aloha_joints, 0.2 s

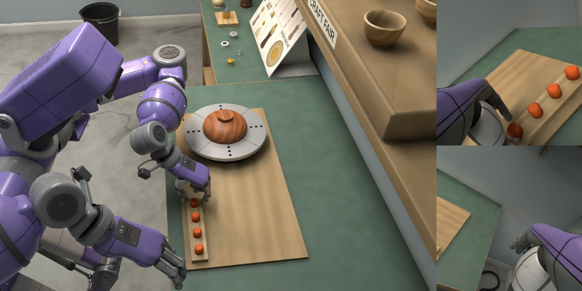R joints 43 119 23 128 107 -70 47, 406 -265 263, 0 0 -100, 100 0 0, 96, tips 15 -12 123, 21 106 124, 4 106 125, -13 107 122. L joints 125 41 -92 137 53 -92 96, 440 68 47, 0 0 -100, -100 1 0, 17, tips 15 -24 124, 15 -68 125, 6 -43 74, -10 -40 66. Torso joints 330. Base. Camera 564 -655 949, -6 72 -70, 100 9 0
[2.177, 0.707, -1.613, 2.390, 0.926, -1.606, 1.673, 0.18, 0.015, -0.024, 0.124, 0.015, -0.068, 0.125, 0.006, -0.043, 0.074, -0.010, -0.040, 0.066, 0.754, 2.071, 0.405, 2.229, 1.868, -1.216, 0.820, 1.00, 0.015, -0.012, 0.123, 0.021, 0.106, 0.124, 0.004, 0.106, 0.125, -0.013, 0.107, 0.122, 0.330, 0.000, 0.000, 0.000]

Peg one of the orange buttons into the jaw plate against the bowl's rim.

[2.167, 0.708, -1.620, 2.390, 0.911, -1.602, 1.675, 0.13, 0.015, -0.028, 0.124, 0.015, -0.064, 0.125, 0.006, -0.043, 0.074, -0.010, -0.041, 0.065, 0.753, 2.071, 0.405, 2.229, 1.867, -1.217, 0.820, 1.00, 0.015, -0.012, 0.123, 0.021, 0.106, 0.124, 0.004, 0.106, 0.125, -0.013, 0.107, 0.122, 0.330, 0.000, 0.000, 0.000]
